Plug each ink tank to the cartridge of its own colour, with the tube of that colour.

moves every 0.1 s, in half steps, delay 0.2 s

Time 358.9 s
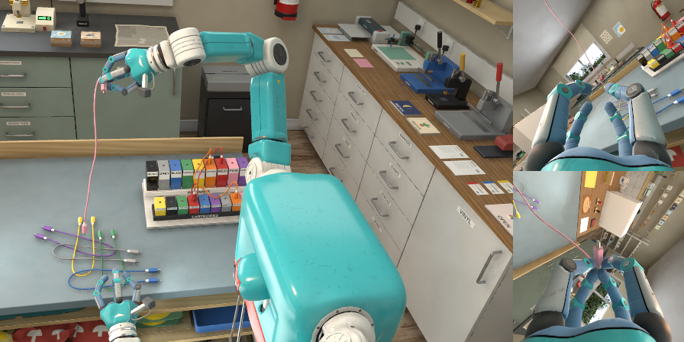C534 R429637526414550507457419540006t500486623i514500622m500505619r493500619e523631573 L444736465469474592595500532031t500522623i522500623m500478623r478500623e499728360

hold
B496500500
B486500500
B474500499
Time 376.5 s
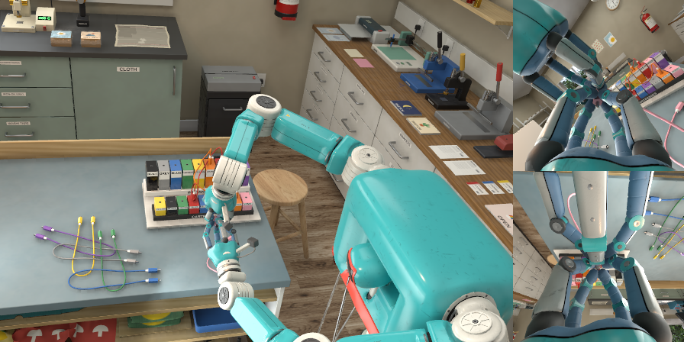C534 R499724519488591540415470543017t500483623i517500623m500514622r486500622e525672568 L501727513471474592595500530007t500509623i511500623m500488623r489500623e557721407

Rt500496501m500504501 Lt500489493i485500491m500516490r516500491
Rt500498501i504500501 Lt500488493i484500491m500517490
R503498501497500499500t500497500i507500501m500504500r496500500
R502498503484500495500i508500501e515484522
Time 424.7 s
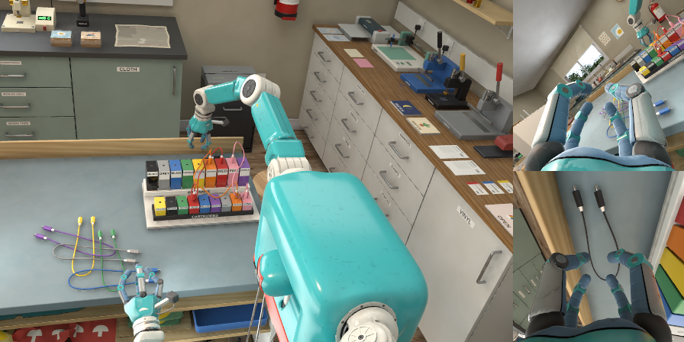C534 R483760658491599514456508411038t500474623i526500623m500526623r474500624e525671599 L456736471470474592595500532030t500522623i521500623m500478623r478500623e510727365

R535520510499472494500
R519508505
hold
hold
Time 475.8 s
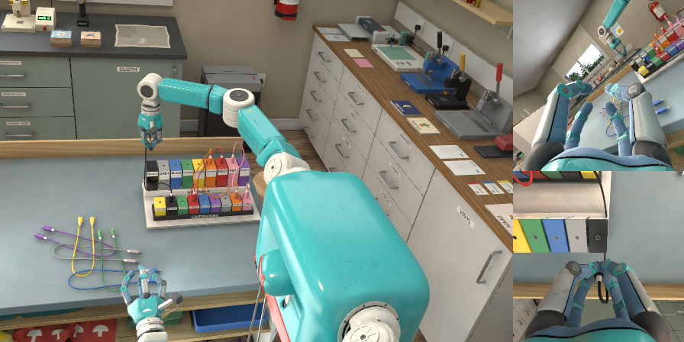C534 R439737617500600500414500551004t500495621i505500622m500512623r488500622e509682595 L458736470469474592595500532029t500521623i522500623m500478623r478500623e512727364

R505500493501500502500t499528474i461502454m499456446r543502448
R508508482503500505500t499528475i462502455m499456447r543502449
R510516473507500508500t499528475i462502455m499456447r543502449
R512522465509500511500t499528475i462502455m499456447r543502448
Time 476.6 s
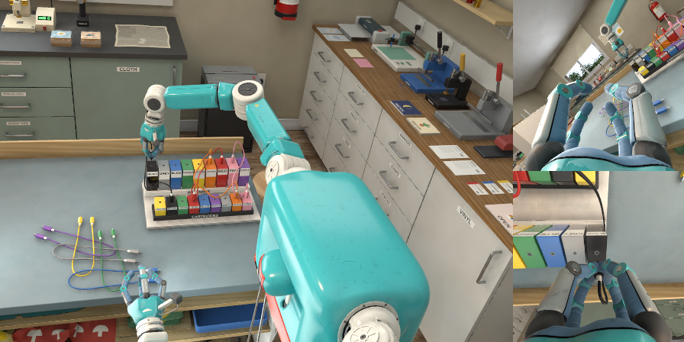C534 R442744608492599506415490551004t500495621i505500622m500512623r488500622e517675597 L458736470469474592595500532029t500521623i522500623m500478623r478500623e512727364

R500506504t499527475i462502455m498456446r543502447
R499504507t499527475i462502455m498456446r543502447
R498508505t499527476i462502456m498456447r543502448
R499514503499500498500t499527475i462502456m498457446r543502448
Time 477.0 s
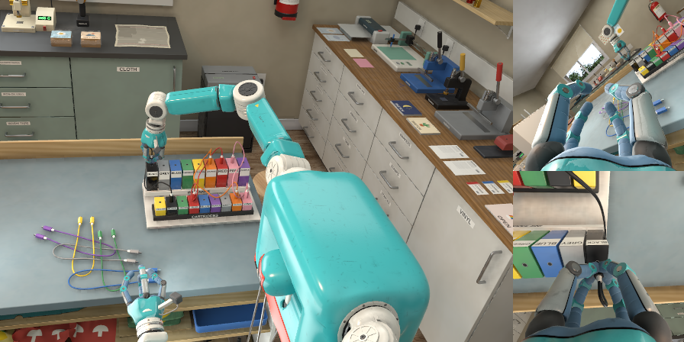C534 R442747609491599506415489551004t500495621i505500622m500512623r488500622e517676598 L458736470469474592595500532029t500521623i522500623m500478623r478500623e512727364

R501516502t499527476i462503456m498457447r542502450
R501516502t499527476i462503457m498457448r542502451
Rt498527476i462503457m498457448r543502450
Rt498527476i462503457m498457448r543502450
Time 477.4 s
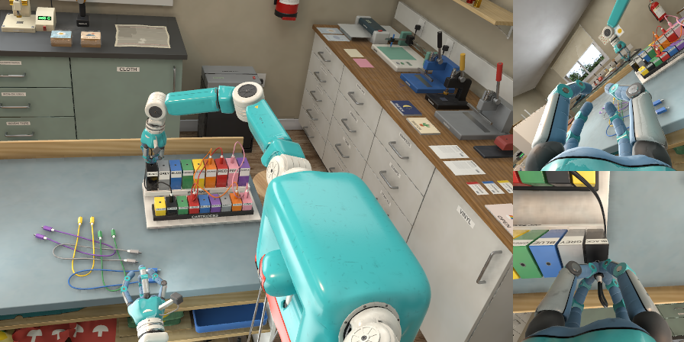C534 R442747609491599506415489551004t500495621i505500622m500512622r488500622e516677598 L458736470469474592595501532029t500521623i522500623m500478623r478500623e512727364

Rt498527476i462503457m498457448r543502450
R503520501498500497500t498527476i462503457m498457448r543502450
R504528502499500494500t498527476i462503457m498457447r543502450
R505530504t498527476i462503457m498457447r543502450
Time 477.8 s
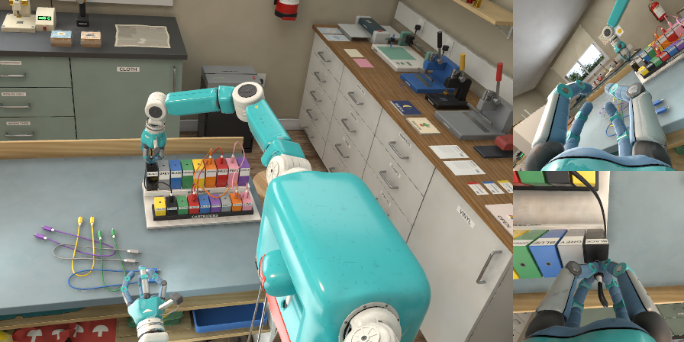C534 R442747609492599506415489551004t500495621i505500622m500512622r488500622e516678598 L458736470469474592595501532029t500521623i522500623m500478623r478500623e512727364

Rt500530470i461500450m500457452r542500453
R505524504498500497500
hold
hold
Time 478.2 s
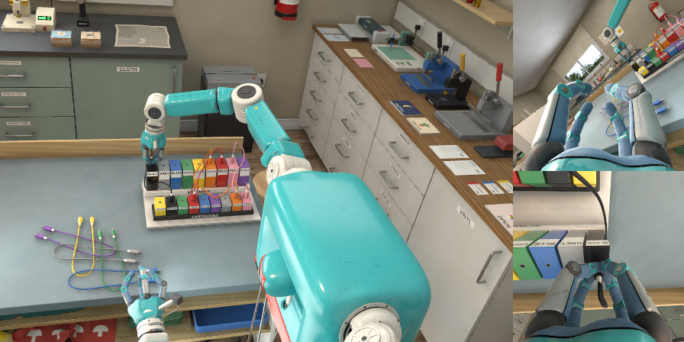C534 R442748609493600506415491551004t500495621i505500621m500512622r488500622e516679597 L458736470469474591595501532029t500521623i522500623m500478623r478500623e512727364

R505530504
R505536504
R505536504
hold
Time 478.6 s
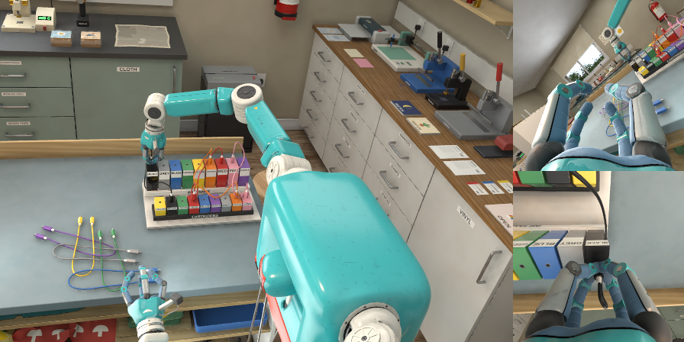C534 R442749609493600506415491552004t500495620i505500621m500512622r487500622e516679598 L458736470469474591595501532029t500521623i522500623m500478623r478500623e512727364

hold
R505520504
R504512502
R503504501499500498500
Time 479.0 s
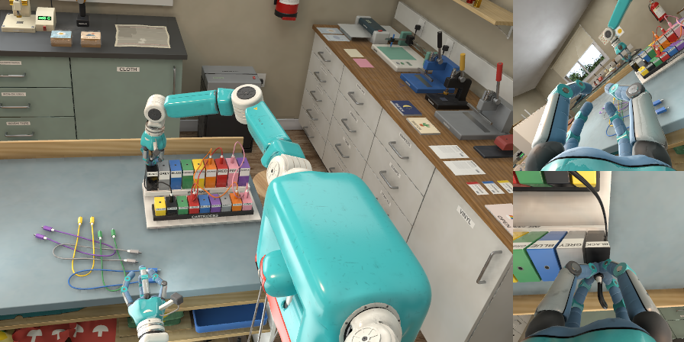C534 R442749609493600506415491551004t500495620i505500621m500512622r488500622e516679598 L458736470469474591595501532029t500521623i522500623m500478623r478500623e512727364

R502494499501500502500
R502494499
R502494499
hold
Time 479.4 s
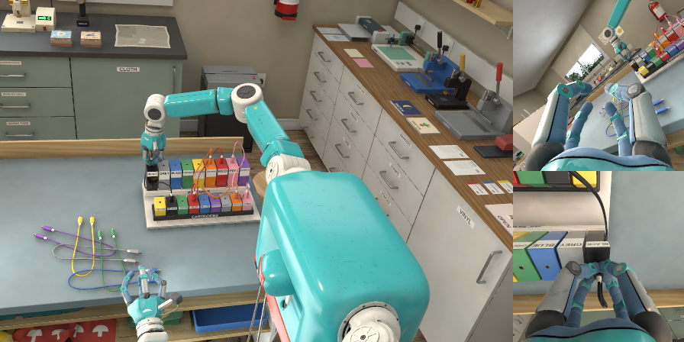C534 R442749609493600507415490551004t500495621i505500621m500512622r487500622e516678598 L458736470469475592595500532029t500521623i522500623m500478623r478500623e512727364

hold
Rt500517487i474500479m500472480r528500480
R502496499t500501500i499500500m500499500r501500500
Rt500499500i501500500m500501500r499500500
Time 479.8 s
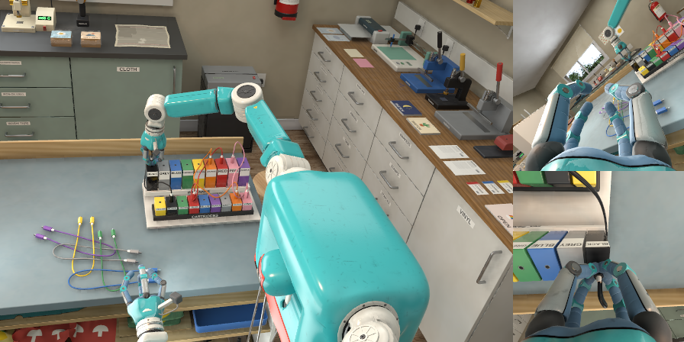C534 R442749609493600507415490551004t500495621i505500621m500513623r487500622e516678598 L458736470469474592595500532029t500521623i522500623m500478623r478500623e512727364

Rt500498499i502500499m500502499r498500499
Rt500497499i502500499m500502499r498500499
Rt500493500i509500500m500506500r494500500
R503498501t500492501i509500500m500506500r493500500
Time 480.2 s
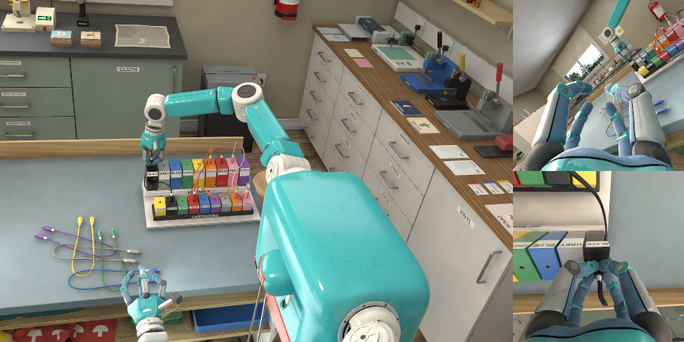C534 R442749609493600507415490551010t500492621i508500622m500516623r484500623e516678598 L458736470469474592595500532029t500521623i522500623m500478623r478500623e512727364

Rt500493501i509500501m500503500r496500500
Rt500495501m500500501r501500500
R502494499t500493501i507500501m500503500r498500500
R502480499t500492501i508500501m500506500r495500501
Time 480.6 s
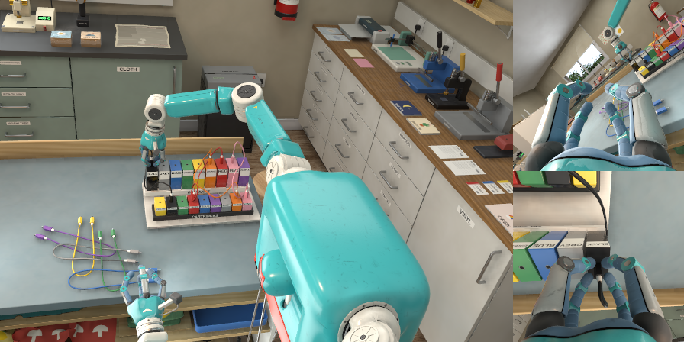C534 R442749609493600506415490551024t500483622i517500622m500520623r479500623e516678598 L458736470469474592595500532029t500521623i522500623m500478623r478500623e512727364

R500460500m500505500
R500434500503500498500t500496500
R503414501505500497500
R502412499507500496500t500499500m500501500r499500500
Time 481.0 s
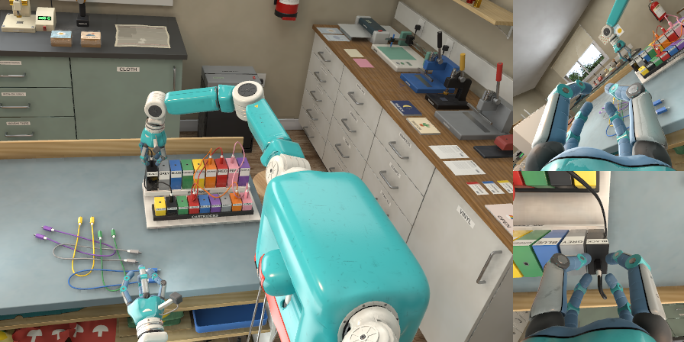C534 R442741609493599507415490551037t500475623i525500623m500525623r475500623e517675597 L458736470469474592595500532029t500521623i522500623m500478623r478500623e512727364

R502424499509500495500
R500442500508502498500
R500460500505502497500
R503480501503500498500
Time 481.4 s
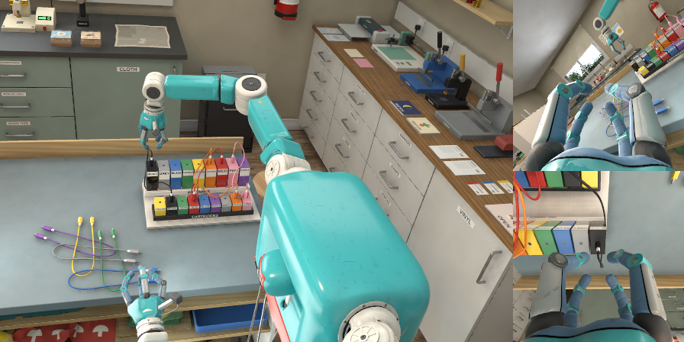C534 R442725609496599513415489551038t500474623i525500623m500526623r474500623e517670596 L458736470469474592595500532029t500521623i522500623m500478623r478500623e512727364

hold
R503498501
hold
hold
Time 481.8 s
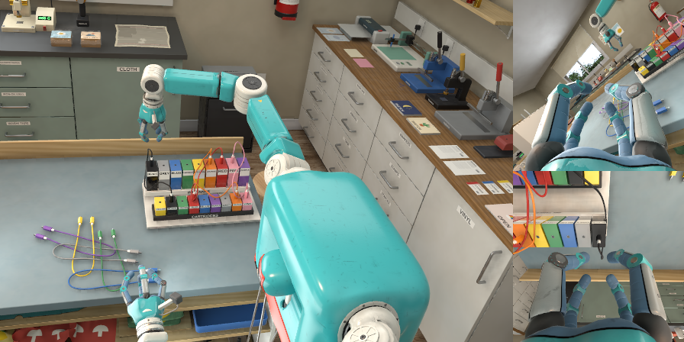C534 R442722609497599515415489551038t500474623i525500623m500526623r474500623e517670596 L458736470469474592595500532029t500521623i522500623m500478623r478500623e512727364

hold
R500498500
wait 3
R494502481498498501500
R487506457497496499500
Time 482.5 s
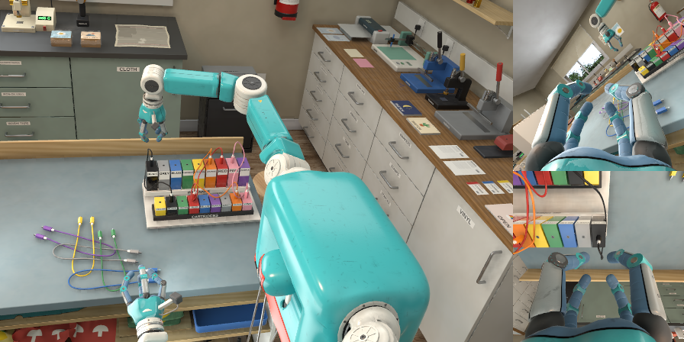C534 R442723609497599515415490551038t500474623i525500623m500526623r474500623e516671596 L458736470469474592595500532029t500521623i522500623m500478623r478500623e512727364

R477512428496496498500
R470516407495494498500
R465518398495494498500
R466518395495494498500
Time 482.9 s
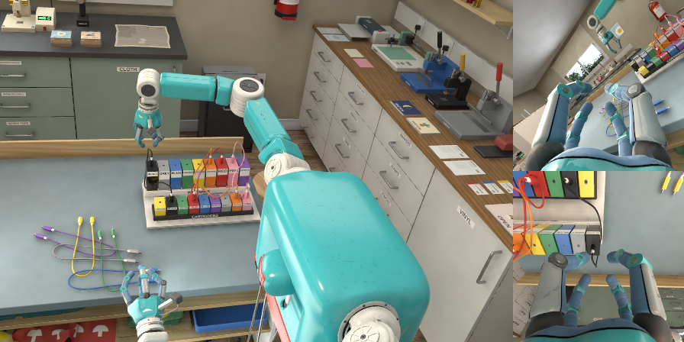C534 R438725597497599512413491549038t500474623i525500623m500526623r474500623e511677595 L458736470469474592595500532029t500521623i522500623m500478623r478500623e512727364

R466520391494492497500
R464520392494492497500
R464520392495494498500e437534458
R464520392493494499500
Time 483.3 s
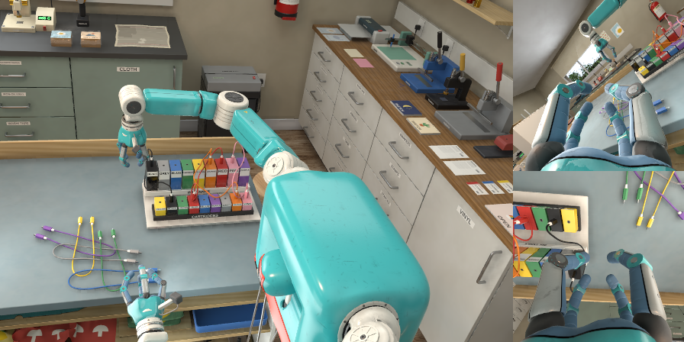C534 R430729574498600508411495544038t500474623i525500623m500526623r474500623e498687589 L458736470469474592595500532029t500521623i522500623m500478623r478500623e512727364

R465518393493492499500
R467518397495494498500
R469516405495494498500
R474514418496494500500
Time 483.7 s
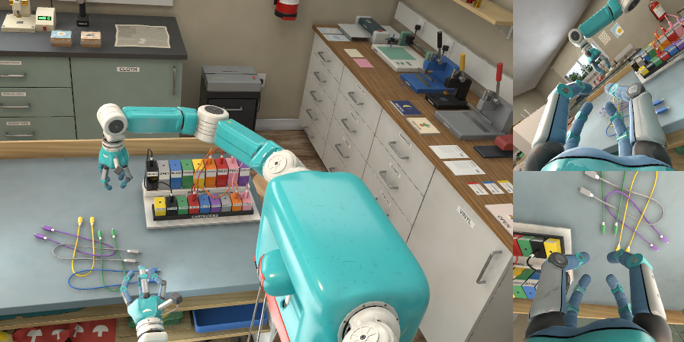C534 R422734550499600503408498540038t500474623i525500623m500526623r474500623e485694578 L458736470469474592595500532029t500521623i522500623m500478623r478500623e512727364

R481510437496496500500
R489506460
R496502481498498501500
hold
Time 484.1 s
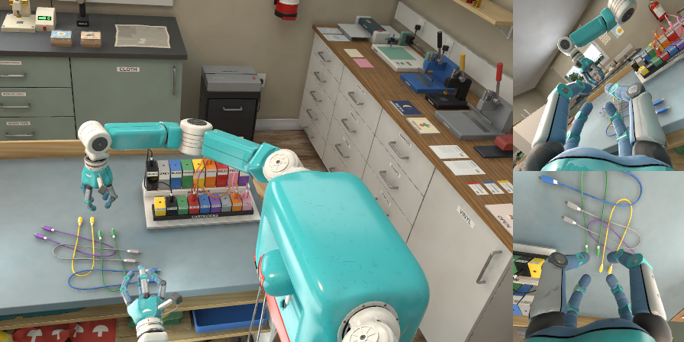C534 R416737533500600500407500537038t500474623i525500623m500526623r474500623e478697568 L458736470469474592595500532029t500521623i522500623m500478623r478500623e512727364

hold
R503496501
hold
hold
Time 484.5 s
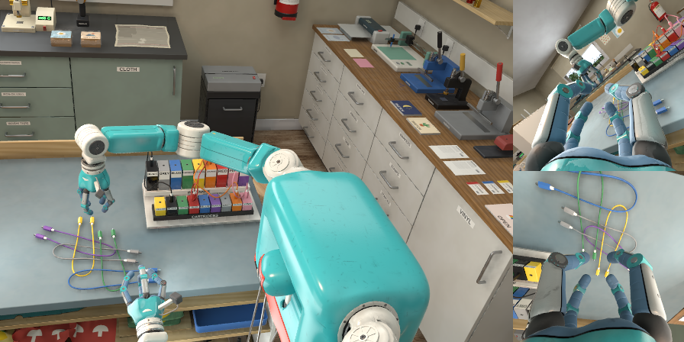C534 R416738532500600500407500536038t500474623i525500623m500526623r474500623e478697568 L458736470469474592595500532029t500521623i522500623m500478623r478500623e512727364

R511506496500490500500
R525516491500474500500
R541526483500458500500
R553534477500444500500
R560542473499436498500
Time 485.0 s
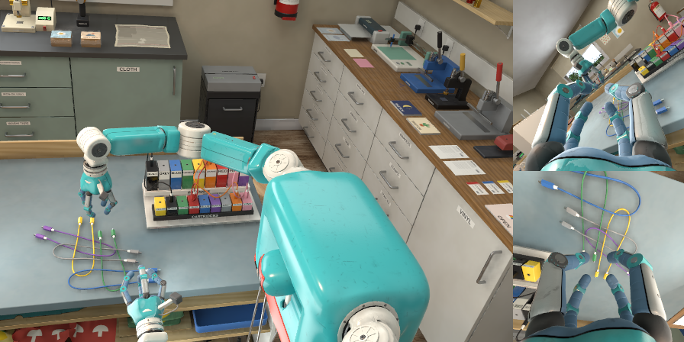C534 R419740530500600500403500524038t500474623i525500623m500526623r474500623e480699571 L458736470469474592595500532029t500521623i522500623m500478623r478500623e512727364

R562544472499434498500
R563544473500434500500
R563542473500436500500e516508516
R562542472499434498500e514510513
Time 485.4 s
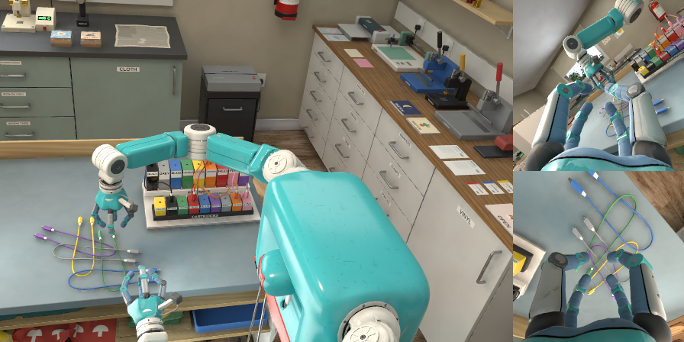C534 R432750524500600500403500476038t500474623i525500623m500526623r474500623e485704575 L458736470469474592595500532029t500521623i522500623m500478623r478500623e512727364

R560542473499436498500
R555538476500442500500
R546532481500450500500
R535522485500464500500
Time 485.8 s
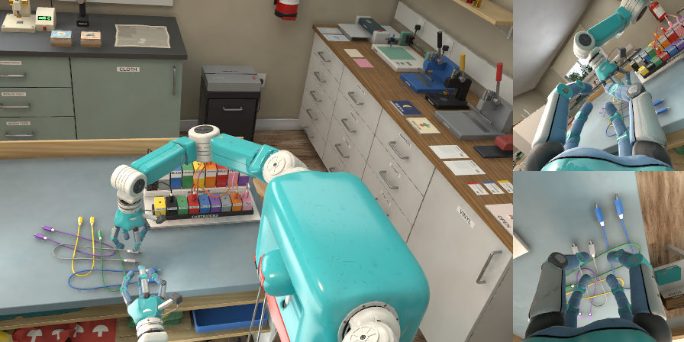C534 R445760518500600500425500434038t500474623i525500623m500526623r474500623e488706578 L458736470469474592595500532029t500521623i522500623m500478623r478500623e512727364

R524514489500478500500
R513506495500488500500
hold
hold
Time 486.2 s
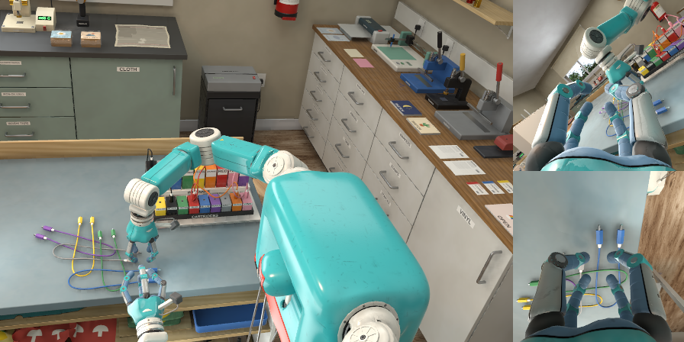C534 R451765515500600500444500417038t500474623i525500623m500526623r474500623e489708578 L458736470469474592595500532029t500521623i522500623m500478623r478500623e512727364

hold
hold
R503514501498502508500
R505534502495502516500
R507550501496500514500
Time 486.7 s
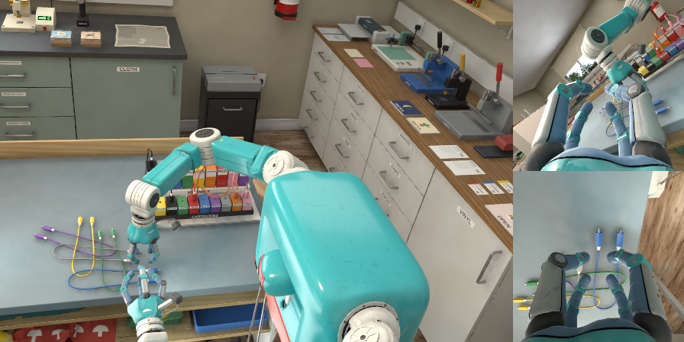C534 R451765515499600500444499417038t500474623i525500623m500526623r474500623e489709578 L458736470469474592595500532029t500521623i522500623m500478623r478500623e512727364

R504556500499500507500
R502548499
R502534499
R503516501
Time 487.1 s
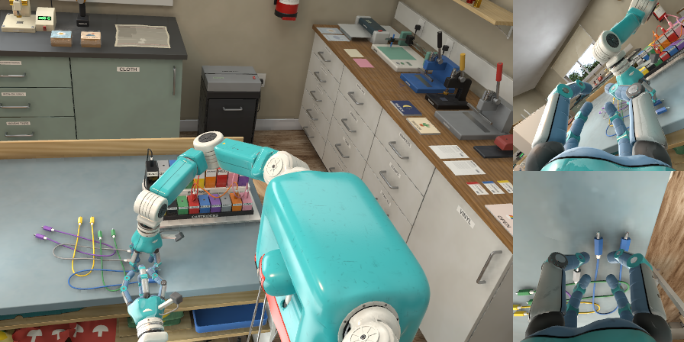C534 R452777515491600498444494418038t500474623i525500623m500526623r474500623e492714579 L458736470469474592595500532029t500521623i522500623m500478623r478500623e512728364

hold
hold
R504502502498502501500i502500501
R504500502t500503501i497500501m500496500r505500500
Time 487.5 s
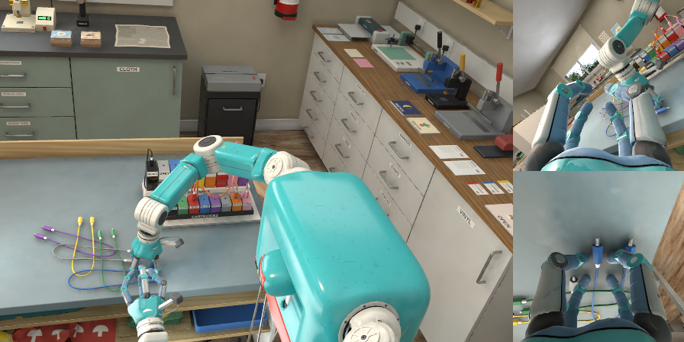C534 R452779515491600498444494417038t500474623i525500623m500526623r474500623e492715579 L458736470469474592595500532029t500521623i522500623m500478623r478500623e512727364

Rt500511501i489500501m500488500r513500500
Rt500511500i488500500m500488500
Rt500505499i496500499m500496499r504500499
Rt500507497i490500495m500490495r511500495
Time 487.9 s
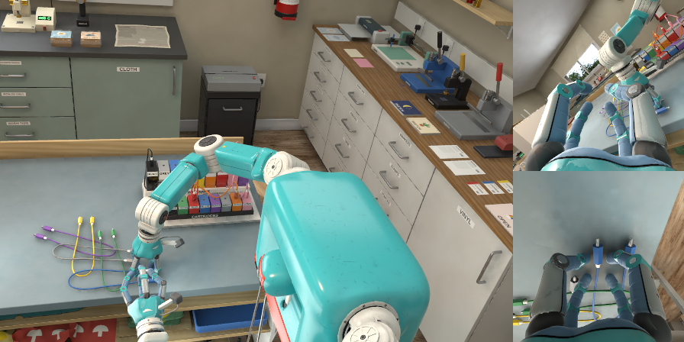C534 R452779515491600498443493418026t500481624i520500624m500520624r481500624e493715579 L458736470469474592595500532029t500521623i522500623m500478623r478500623e512728364

Rt500510495i485500492m500486492r515500492
Rt500511495i484500492m500485493r515500492
hold
Ri485500493
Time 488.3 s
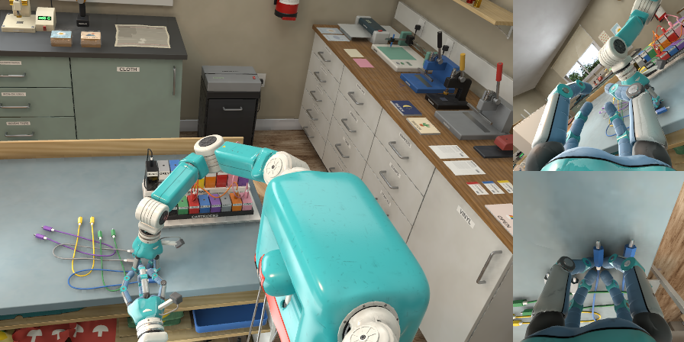C534 R452779515491600498443493418010t500486622i515500622m500509619r491500620e493715579 L458736470469474592595500532029t500521623i522500623m500478623r478500623e512728364

hold
hold
R507476505
R514454513
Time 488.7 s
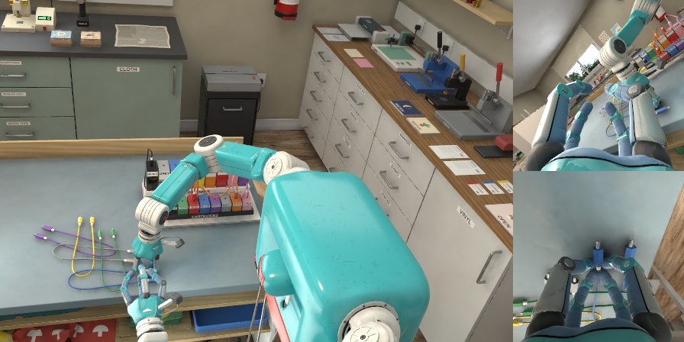C534 R452779515491600498443493418009t500486622i514500622m500509620r492500620e493715579 L458736470469474592595500532029t500521623i522500623m500478623r478500623e512727364

R521454520
R525468525
R517482518
hold
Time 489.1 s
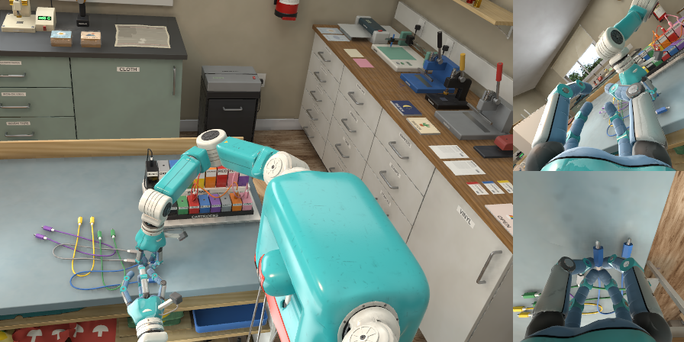C534 R456771519490600498443493418010t500486622i514500622m500509620r492500620e496709584 L458736470469474592595500532029t500521623i522500623m500478623r478500623e512727364

hold
R502498499502500499500
hold
hold
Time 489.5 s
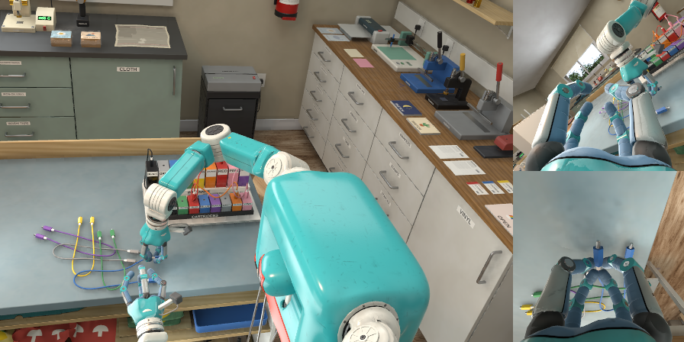C534 R457771520491600498443493418010t500486622i514500622m500509620r492500620e496708585 L458736470469474592595500532029t500521623i522500623m500478623r478500623e512727364

R501498502 B498500501
B492500501
B481500501
B468500501
